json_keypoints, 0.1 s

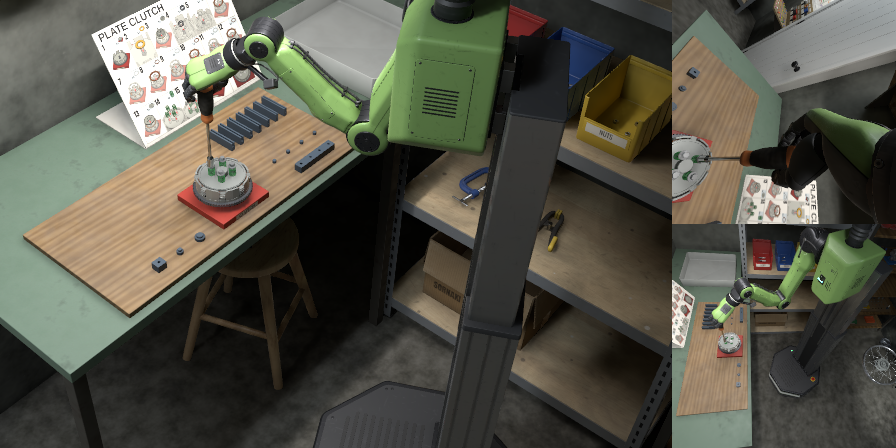R 555 -204 1161, 33 -47 -82, 83 56 0, 20, tips 15 26 125, 23 71 125, 6 53 125, -10 40 66. Base. Camera -8 1325 2317, 12 -72 -69, -98 -20 4
{"arm": {"points": [515.6, -147.0, 1259.4, 538.1, -215.3, 1161.2, 571.2, -192.7, 1161.2], "thumb": [14.9, 26.4, 124.6], "index": [23.4, 70.5, 125.0], "middle": [6.5, 52.7, 125.5], "ring": [-9.8, 40.3, 65.9]}, "base": [0.0, 0.0, 0.000]}

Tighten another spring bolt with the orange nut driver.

{"arm": {"points": [515.8, -147.1, 1259.7, 546.7, -209.6, 1161.5, 563.2, -198.3, 1161.5], "thumb": [16.4, 39.8, 121.1], "index": [22.9, 63.9, 124.0], "middle": [6.0, 48.4, 122.9], "ring": [-9.8, 40.3, 64.9]}}
